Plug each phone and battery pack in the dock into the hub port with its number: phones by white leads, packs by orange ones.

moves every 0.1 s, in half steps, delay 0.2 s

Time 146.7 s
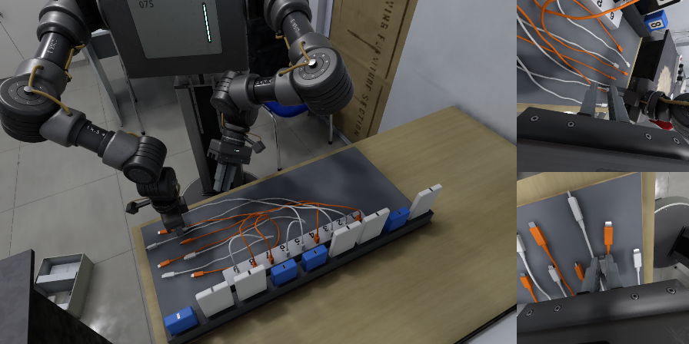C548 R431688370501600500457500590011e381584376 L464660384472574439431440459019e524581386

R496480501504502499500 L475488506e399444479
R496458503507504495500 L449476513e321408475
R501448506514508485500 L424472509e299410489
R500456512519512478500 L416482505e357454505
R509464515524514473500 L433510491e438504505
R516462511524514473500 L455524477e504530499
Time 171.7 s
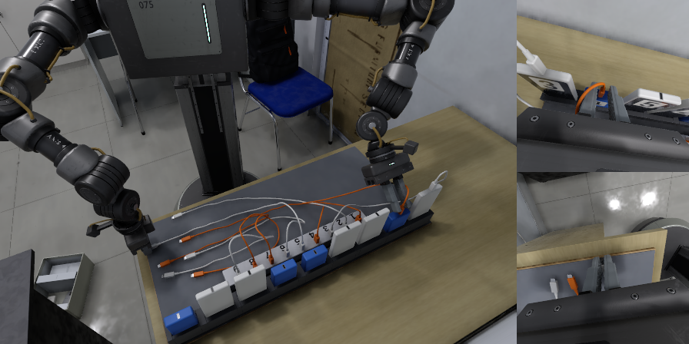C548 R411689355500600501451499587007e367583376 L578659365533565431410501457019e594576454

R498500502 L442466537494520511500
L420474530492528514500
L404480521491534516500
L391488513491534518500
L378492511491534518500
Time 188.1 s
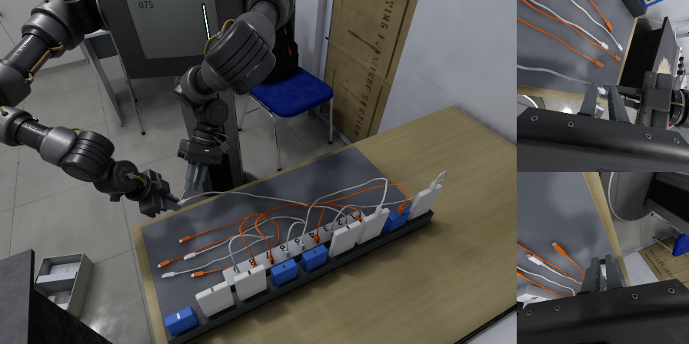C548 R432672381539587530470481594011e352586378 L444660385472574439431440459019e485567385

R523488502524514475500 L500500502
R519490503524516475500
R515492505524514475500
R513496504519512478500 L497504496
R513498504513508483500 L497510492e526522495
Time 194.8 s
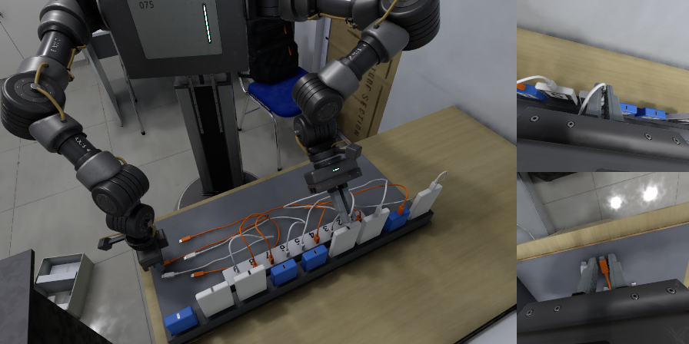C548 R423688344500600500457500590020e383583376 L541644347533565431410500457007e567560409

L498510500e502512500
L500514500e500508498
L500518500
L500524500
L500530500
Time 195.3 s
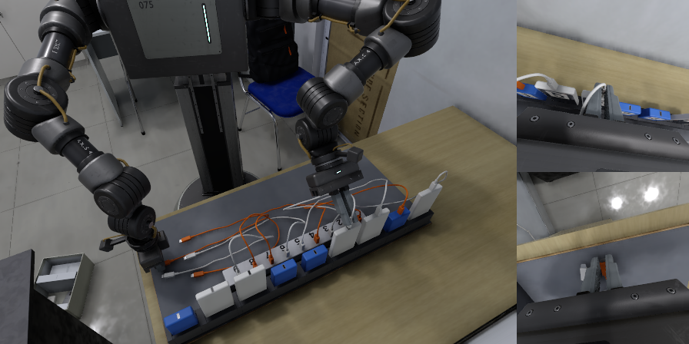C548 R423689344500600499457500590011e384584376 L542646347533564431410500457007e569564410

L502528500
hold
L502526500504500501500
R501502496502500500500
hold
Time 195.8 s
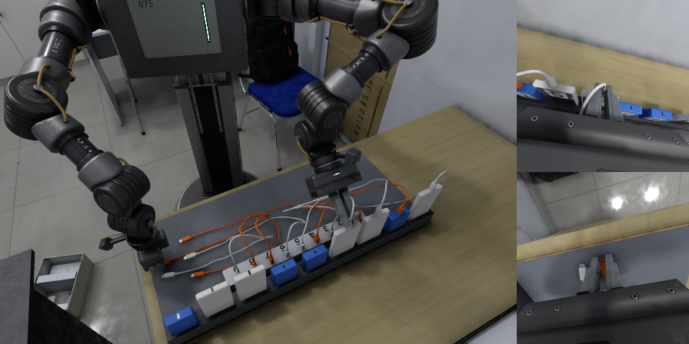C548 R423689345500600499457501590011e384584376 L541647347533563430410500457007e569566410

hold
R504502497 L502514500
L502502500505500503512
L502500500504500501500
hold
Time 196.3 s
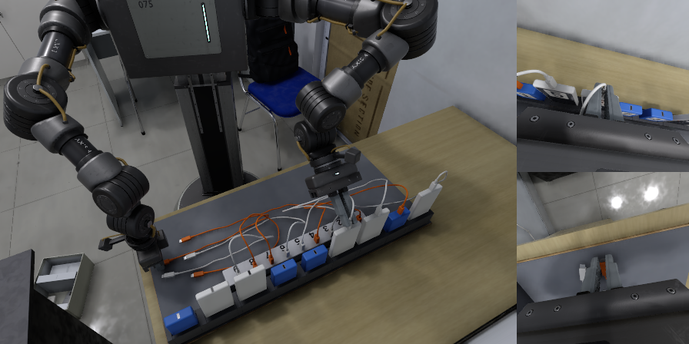C548 R423689344500600500457500590011e383584376 L541647347534563430410500457007e568566410

hold
L497494505
L489484518
L479470532500500502500
L453462543500500510500e465460472
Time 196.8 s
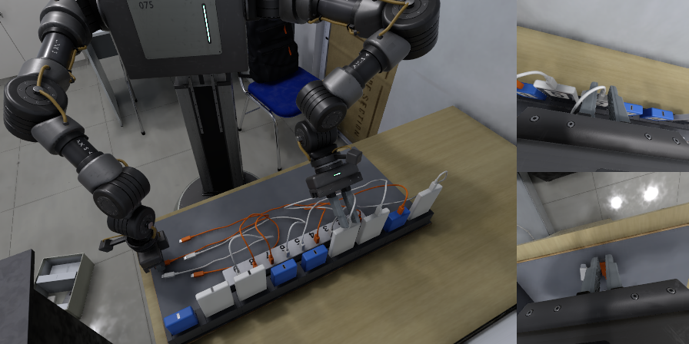C548 R423689344500600500457500590011e383584376 L542647348533564431410500457019e568565410

L425466546502498520500e435434457
L399478540502496524500e402422438
L389490528502494524500e378430432
L384500521502494524500e365446435
L385508516502494522500e368468444
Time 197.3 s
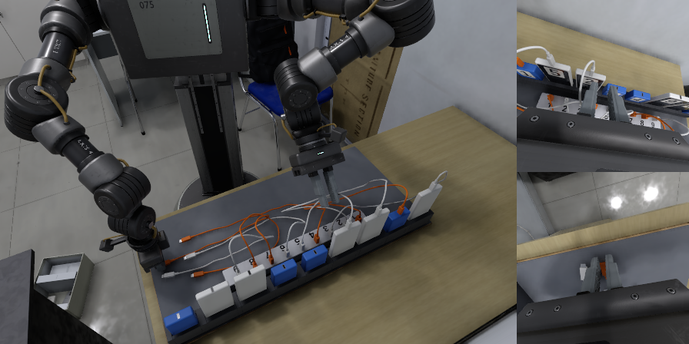C548 R423689344500600500457500590011e384584376 L528640357526568431411491456019e557554402

L384512512502496520500e368478454
L384514510502496520500e368482464
L383516506502496520500e382492474
L383518506502496520500e395506480
L383520504501498518500
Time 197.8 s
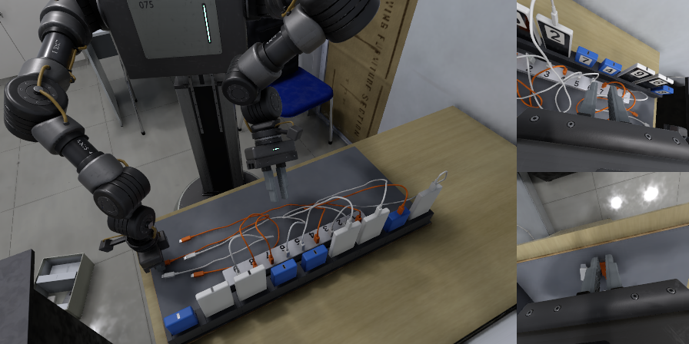C548 R423689344500600500457500590011e384584376 L500642361516573433416475452019e524545390

R500496500 L387520502499498518500
R503476504504502497500 L387526502500498520500
R503454506509502492500 L386526500502498520500
R506446509518504485500 L386528498502496520500e437532497
R506452511524506477500 L387530494500496522500e441536498
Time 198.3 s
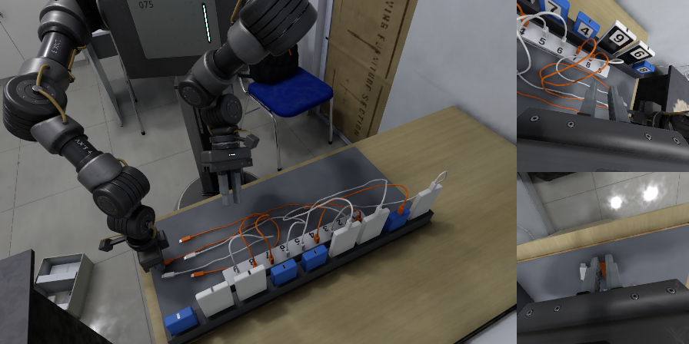C548 R423687344501600501457500590011e383583376 L472647362506575434422462450019e501549386

R507460515530508474500 L389536491501496526500e460556495
R509464515530508472500 L396540486501496528500e484568493
R514470520532506472500 L420542484501496528500e503564493
R514472520532506472500 L448536483501496526500
R514474520532506474500 L478522488499498518500
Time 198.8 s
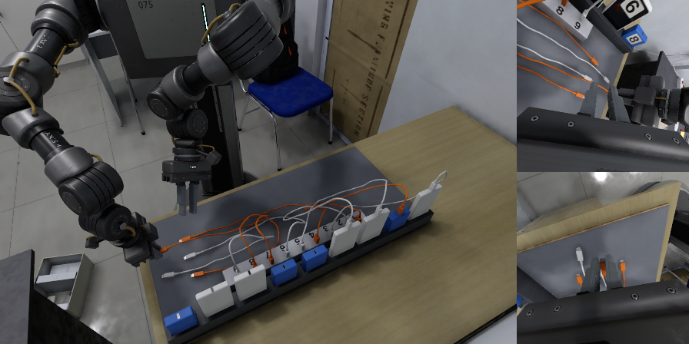C548 R425676347519596519461489591011e375579375 L444655361494576435433449446019e489561385

R514478520530508474500
R514482520530508474500
R514486520530508472500
R515490518530506472500
R515492516530506474500 L500500500
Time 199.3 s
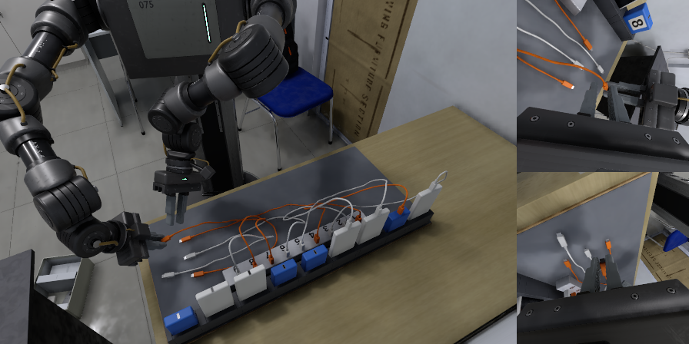C548 R428670352541581541462475589011e372583375 L437660358485574435441441445019e491568384

R515494514525506479500 L499504496
R512496510518504485500 L499510492
L498516486
R502498502 L497520482
L497518484
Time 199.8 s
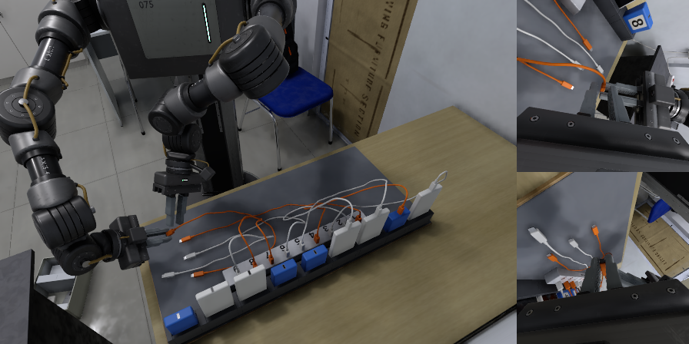C548 R432668355558561554460463584011e375591377 L437661358485574435441441445019e492569384

L498512488
L499506494
hold
hold
hold
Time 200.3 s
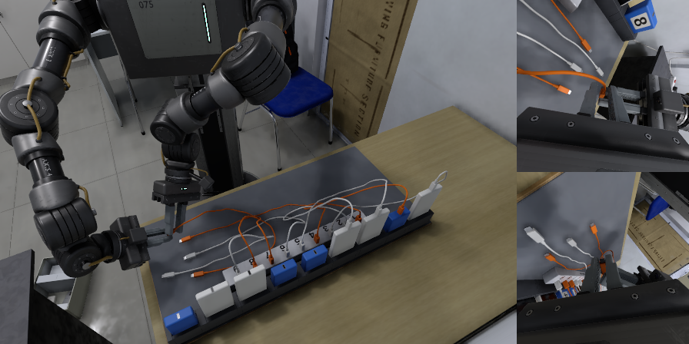C548 R432668356558560555460463584011e376591377 L436665354485574435441441445019e492572384

hold
L500500500500500500481
hold
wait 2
R500500500500500500510
R500500500500500500509
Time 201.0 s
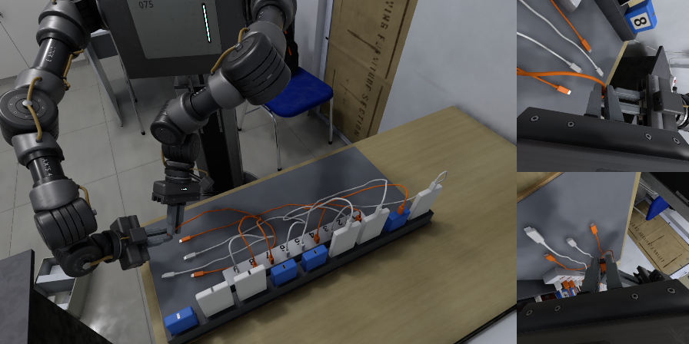C548 R432668356558560555460463584011e376591377 L436665354485574435441440445007e492572384

hold
hold
R498496498
R488486490
R476476480 L502494498
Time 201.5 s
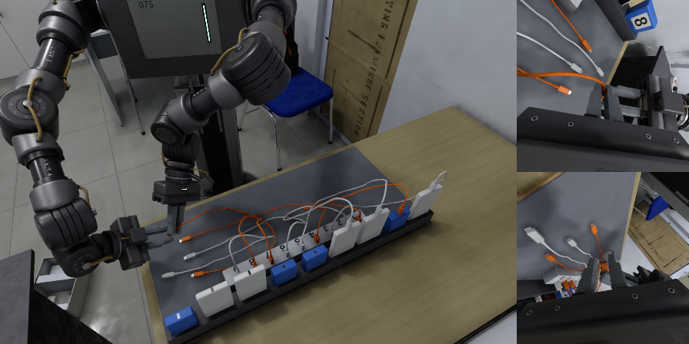C548 R432668356558560555460463584020e376591377 L436665354485574435441441445007e492572384

R476476478491500508500 L513474483499502492500
R481484485483498517500 L529448467499502484500
R491490494476496523500 L551430456500504478500e516430501
R494496501476494523500 L570426457499504474500e527422505
R499500504476494523500 L589432462499504472500e540428507
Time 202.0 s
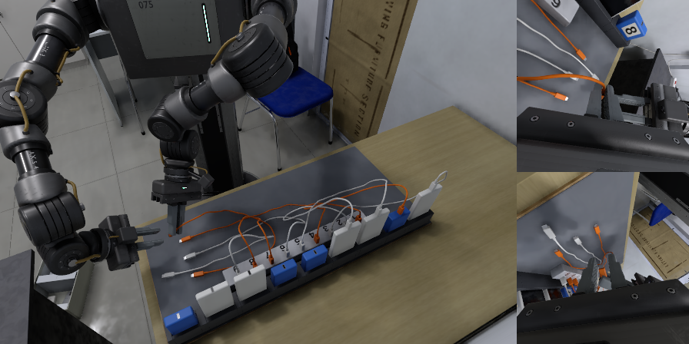C548 R428664352553568550462466586020e373586376 L440658350490575435437444446007e493567384

R504506509476494523500 L600440466499504472500e548434510
R506510513474494523500 L607452475499504472500
R509516517476496523500 L612462480499504472500
R511520518476496523500 L618472487499504472500
R514522520476496523500 L620480489499504474500e579492510
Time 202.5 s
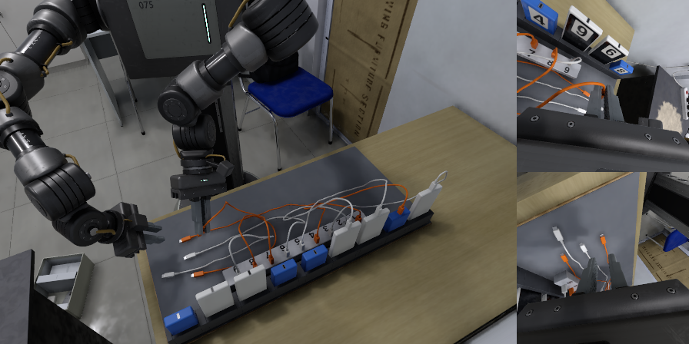C548 R428665354536586536463478590020e367579375 L462644341505575434423460450007e503551386

R516526522474494523500 L623492493499504474500e581504510
R516530522474494523500 L623500495499504472500e573506511
R516532520476494523500 L619510497499506470500
R512534520476496523500 L615520498498506468500e563530509
R509538519476496523500 L609536497498506466500e554546505
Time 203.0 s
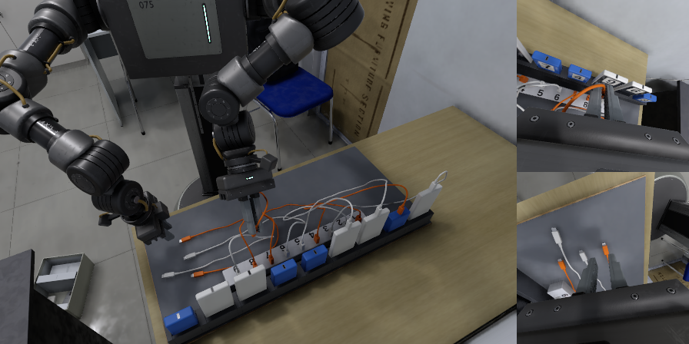C548 R432672359517597517462490592020e370577375 L492641339519572433414479453007e521548388

R509540517477496520500 L600550492498504466500e535554500
R508542511484496515500 L571554489498504478500e528558499
R505538507 L541548489e535556504
R501526504498500502500 L515530493500500498500e525538506
Le511518502
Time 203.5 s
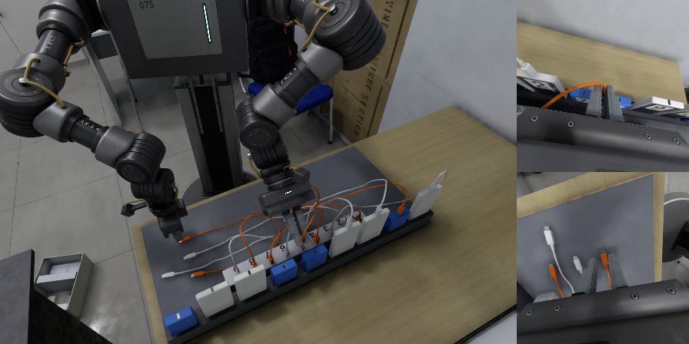C548 R434681362501600501460500592020e382580376 L516651337533564431410500457007e533558389

L498500500
hold
hold
hold
R500510500 L515502505e526512510
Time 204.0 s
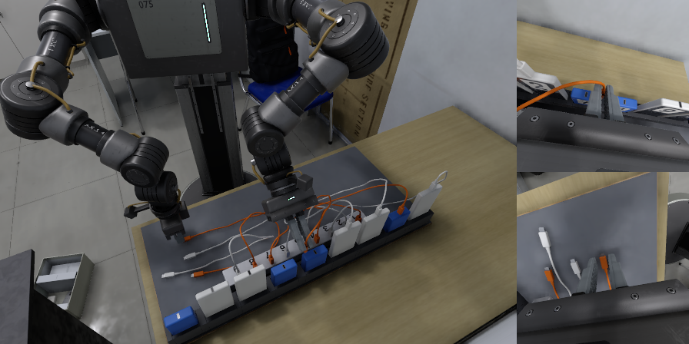C548 R434683363500600500460500592020e383582376 L517653336533564431410500457007e536563390

R500520500 L530506511e551524522
R500526500498502500500 L537512512e555528523
R500522500 L530514507e542526521
R500516498 L517512503e525518514
R498510498500500500480 L504510501e516520507
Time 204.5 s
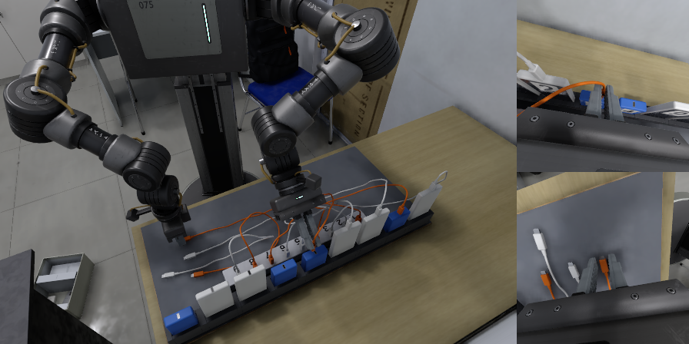C548 R434687363500600500461500592020e384585376 L522655338533564431410500457007e544567393

L498508500
L500512502
L500514500
L500518500
L500528500
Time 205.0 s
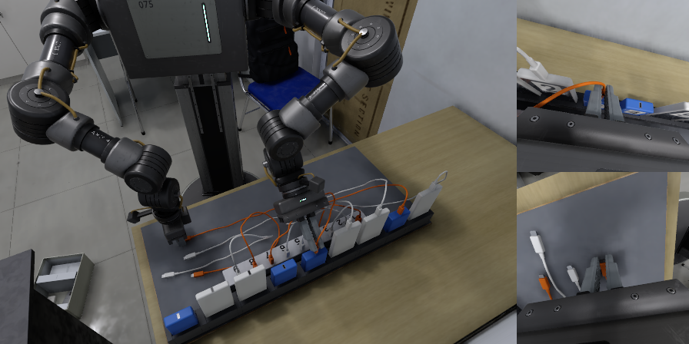C548 R434689362500600500461500592011e385586377 L523657338533564431410500457007e547571394

L502534500
L502530498
L502528500
hold
hold
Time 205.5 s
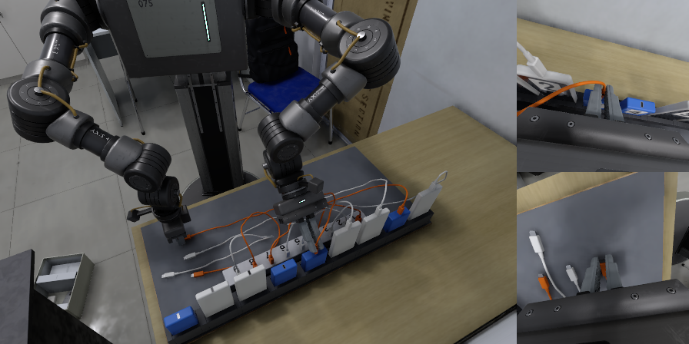C548 R434688363500600499461501592011e385586377 L523659338534562430410500457007e547573394

hold
hold
R503504491
hold
R503504491
hold
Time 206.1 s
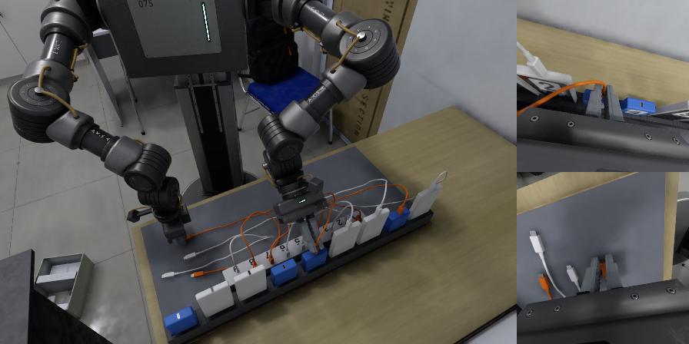C548 R434689362500600499461501592011e385586377 L523659338534562429410500457007e547573394

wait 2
L502514500
L502504500504500501512
L502500500504500501500
R502502498
hold
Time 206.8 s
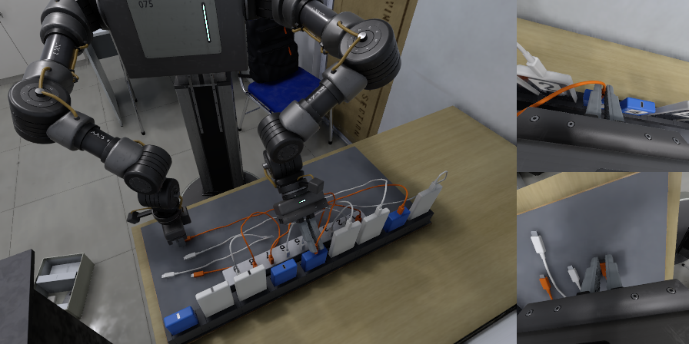C548 R434689362500600500461500592011e385586377 L523659338533563430410500457007e547573394

L497496505
L491486518
L480472534500500502500
L458460550500498512500e469460487
L439458558502496520500e445434477
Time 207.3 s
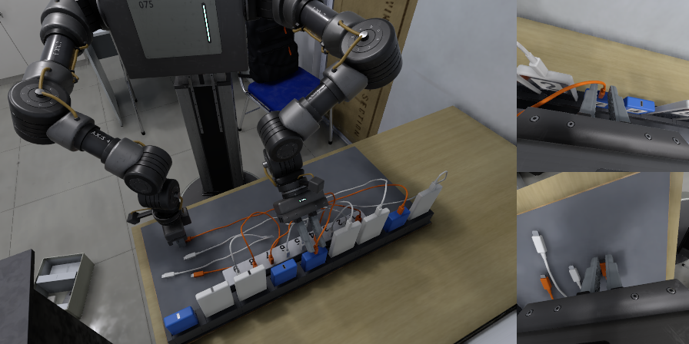C548 R434689362500600500461500592011e385586377 L523658339533564431410500457019e547572394

L419466559501496526500e416416470
L407478557501494528500e399428469
L400490552503494528500e383440472
L397496549503494526500e386456477
L396502545503496526500e378464485
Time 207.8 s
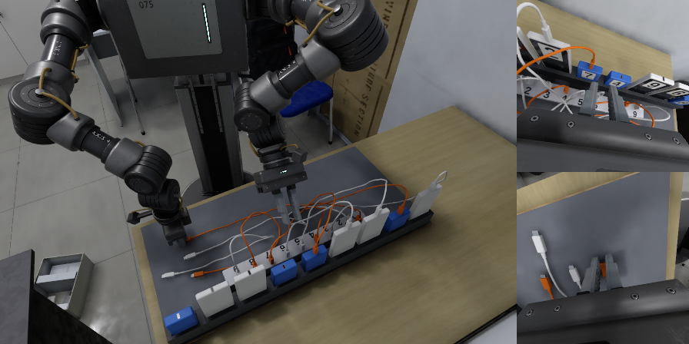C548 R434689362500600500461500592011e385586377 L507649353523569431412485455019e532558389

L394506543503496526500e383480490
L395508539503496526500e395496494
R500498500 L393512537501494526500e400504497
R502478502504500497500 L392518533501494528500e403510503
R505456503509502492500 L391522529501496528500
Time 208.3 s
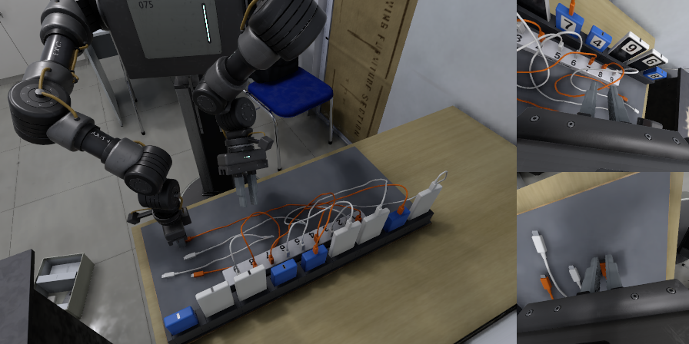C548 R434689362500600500461500592011e385586377 L482650364510574434419467451019e504551386

R507446503518504485500 L396528522502496532500
R511452504526504477500 L405534517502494534500
R513462504530506472500 L434536504502494532500
R517468505530506472500 L459532495501496528500
R517470507530506472500 L483520493501498518500
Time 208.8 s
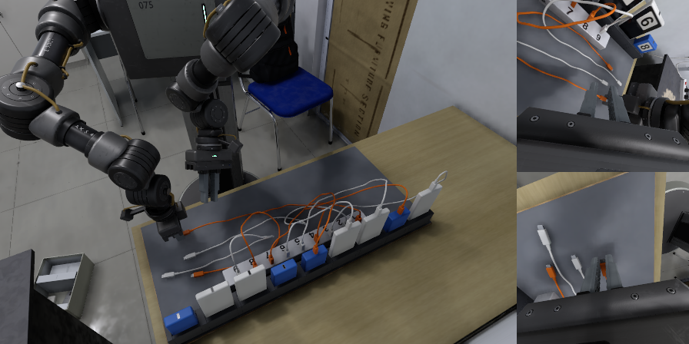C548 R435680362509599510462494592011e379582375 L456656371494575434433449447019e487557386

R520472509530504472500
R518476509530506472500
R520478509530506472500
R519482507530506472500
R519486507530506472500
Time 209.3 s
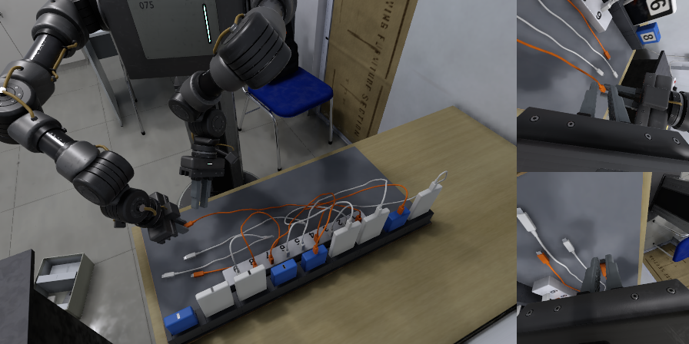C548 R440673364533589533464480591011e371585376 L451660370486575435441441445019e492563384

R518490509530506472500
R518492509528506473500
R516494507522504478500 L499504496
R513496506518502485500 L499510492e517522495
L498518486e532538494
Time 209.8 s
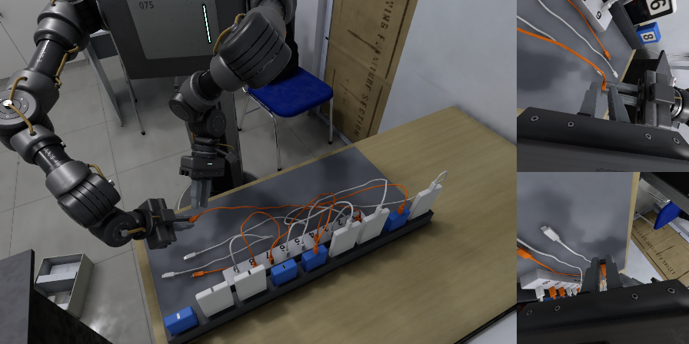C548 R444669366554568550462467586011e370593377 L451660370486575435441441445019e492563384

R505500503 L499520482e534536496
L497518484
L496512489
L495508495
hold
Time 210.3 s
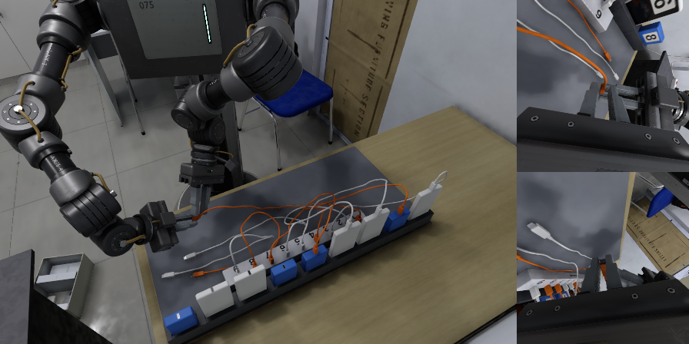C548 R446669367559560555460463584011e373595378 L450664367486575435441441445019e498569383

L502500500
hold
hold
hold
hold
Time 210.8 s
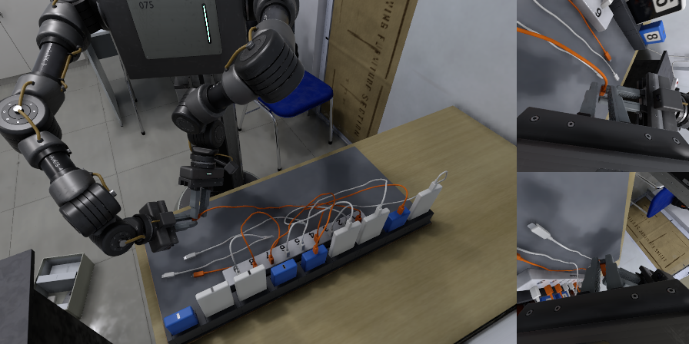C548 R446669367559560554460463584011e372595378 L450665366486575435441441445019e498570383

R501498504
R499498506
hold
hold
hold
L500500500500500500481
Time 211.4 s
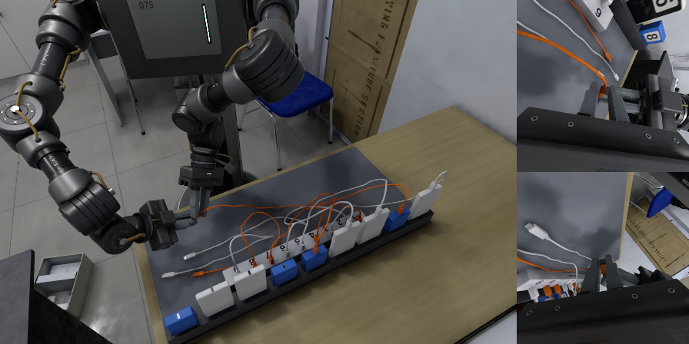C548 R446669367559560554460463584011e371595378 L450665366486575435441441445019e498570383

hold
R500500500
hold
R500500500500500500510
R500500500500500500509
hold
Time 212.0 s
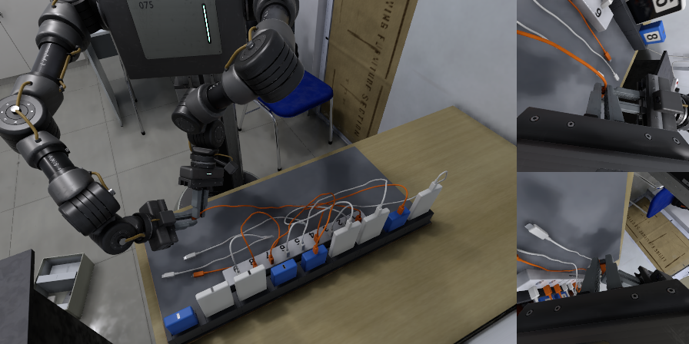C548 R446669367559560554460463584011e371595378 L450665366486575435441441445007e498570383

hold
R500498500
R490488490
R478476480 L502496498
R470474471492502510500 L511478482499502494500
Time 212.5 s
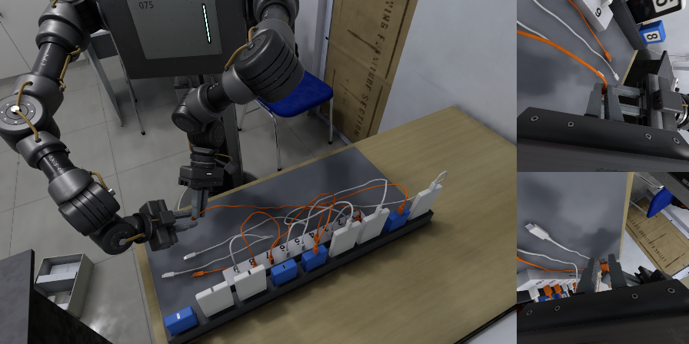C548 R446668367559560554460463584020e371595378 L450665366486575435441441445007e498570383

R472480470483502519500 L522456464498502488500
R476488468476502527500 L535436447498504480500
R476496466475502529500 L548428439500504476500
R477504459475502529500 L561428434499504472500
R476510456475502529500 L570434435499504470500e531432513
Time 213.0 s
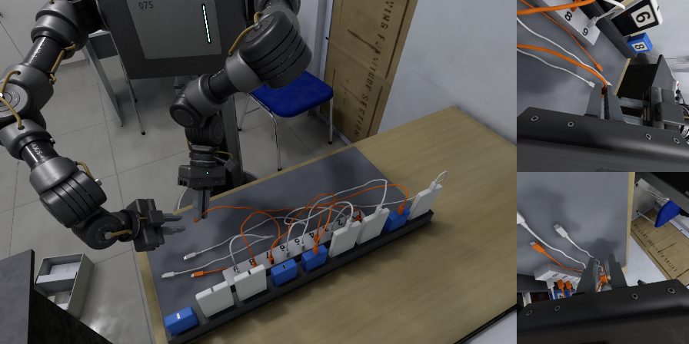C548 R439664360551573546466468588020e369587376 L455656358491575435434446447007e501563384

R476518454475502529500 L578444437498506466500e527442514
R475520452475504529500 L587454438500506464500e529452513
R476526454475504529500 L592470443500506464500e536482508
R478530453475502529500 L592484447497506462500e541506503
R481536459475502529500 L587504454497506462500
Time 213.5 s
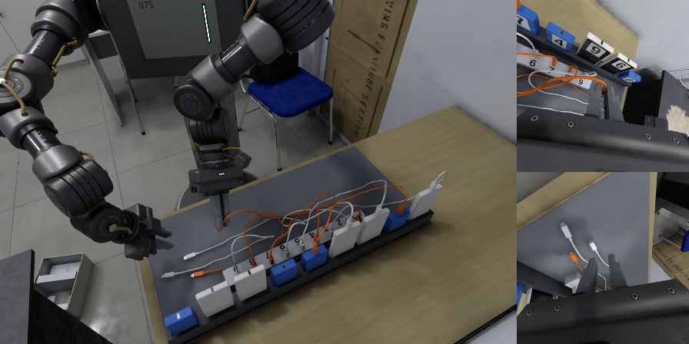C548 R433667349531591528475480595020e374580375 L473641343509574434420466451007e510547387

R483538460475502529500 L584518457497506462500
R484540466475504529500 L571534463499506462500
R487542472475502529500 L560546469498506464500
R492544479481502522500 L540552475497504474500e496566489
R496542487490500512500 L525550481e517568493
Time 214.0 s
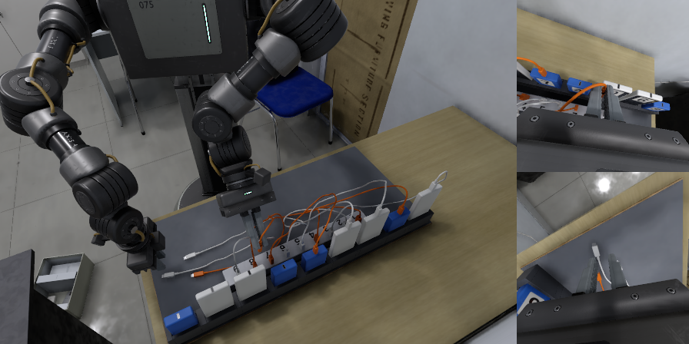C548 R428676339508599507480494598020e384580376 L493645332529567432411493456007e515552386

R499528494 L514534489e524548498
R500512498 L506514497500500500500
R498500500498500500500 L498500500
hold
hold
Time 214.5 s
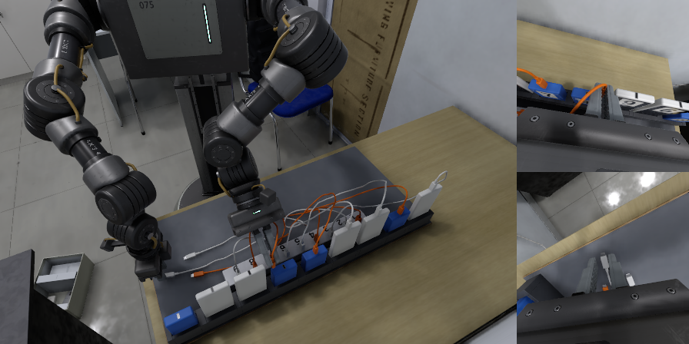C548 R428683337500600501481499598020e392585378 L498653328533564431410500457007e517564385

hold
hold
hold
hold
hold
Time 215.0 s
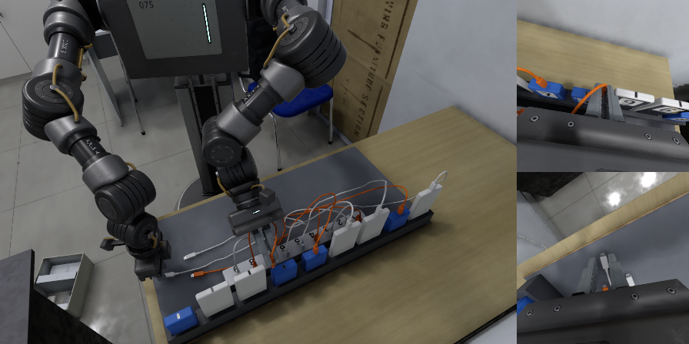C548 R427683337500600500481500598020e391585377 L498653328533564431410500457007e516564385

hold
R500512500 L517502505
R500522500 L532506511e540510507
R500526502 L539510511e550518509
R502522502 L530514507e540522507
R500516500 L515512503
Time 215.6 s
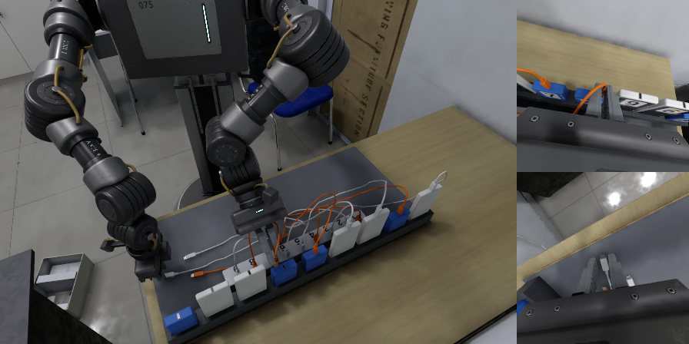C548 R427685337500600500481500598020e392587378 L501654329533564431410500457007e520564385

R498510500502498500480 L504512501
L498510500
R500502500500500500500 L500510500
L500512500
L500518500e506522501
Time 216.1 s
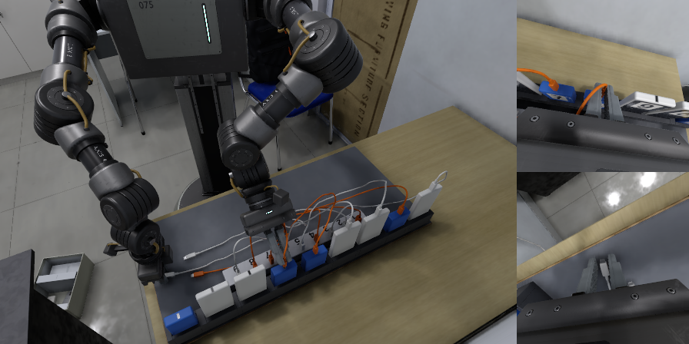C548 R427689337500600501480499598013e394589379 L504657330533564431410500457007e525568386

R500500500 L500526500e511532502
L502534500e513536504
L502532500e513528502
L502526500e505516503
hold
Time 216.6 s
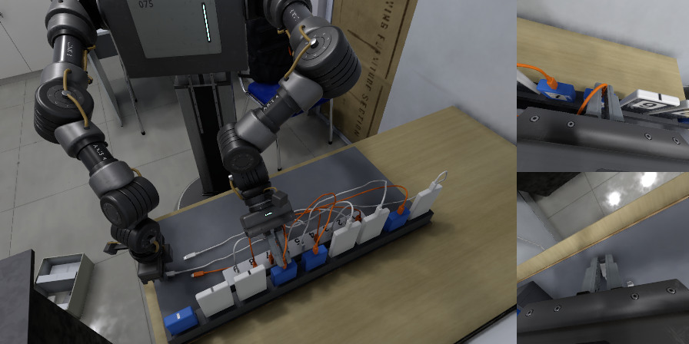C548 R427689337500600500480500598011e394589379 L504659330534563430410500457007e526572386

hold
hold
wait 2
R503504491
hold
hold
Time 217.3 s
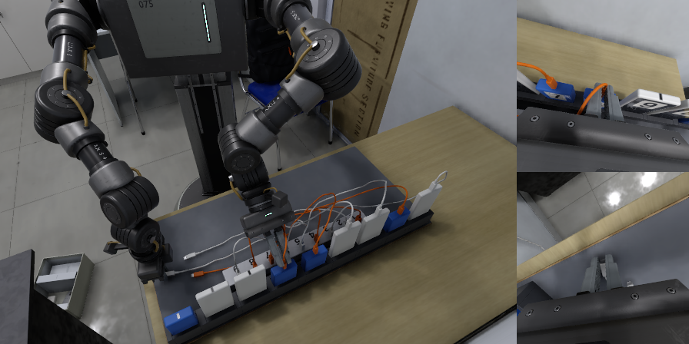C548 R427689337500600500480500598011e394589379 L504659330534562430410500457007e526573386

R503504495
hold
hold
L502514500
L502502500506500501512
L502500500
